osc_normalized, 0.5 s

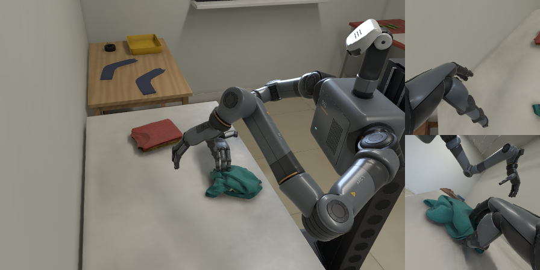R 464 -95 816, 1 67 -74, 1 74 67, 47, tips 17 15 124, 26 79 125, 6 79 124, -15 79 121. L 598 136 1074, 0 0 -100, -100 0 0, 96, tips 17 13 122, 29 -106 123, 6 -107 125, -18 -107 121. Base. Camera 657 858 1671, -8 -81 -58, -100 9 2

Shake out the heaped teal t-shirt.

[0.000, 0.000, 0.000, 0.000, 0.000, 0.000, 0.38, 0.000, 0.043, 0.000, -0.010, -0.058, 0.000, 0.000, -0.046, 0.000, 0.003, -0.052, 0.000, 0.000, 0.000, 0.000, 0.000, 0.000, 0.000, -1.00, 0.000, 0.000, 0.000, 0.000, 0.000, 0.000, 0.000, 0.000, 0.000, 0.000, 0.000, 0.000, 0.000, 0.000, 0.000]
